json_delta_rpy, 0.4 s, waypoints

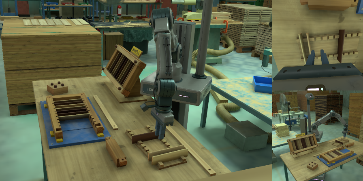R 593 151 109, -6 -7 -100, -63 -77 9, 20. Base. Camera 1730 534 754, -86 -38 -35, -42 91 4

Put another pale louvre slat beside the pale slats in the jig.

{"arm": {"position": {"x": 2.9, "y": 38.5, "z": -31.7}, "rotation": {"roll": 2.2, "pitch": -1.5, "yaw": 0.3}}}
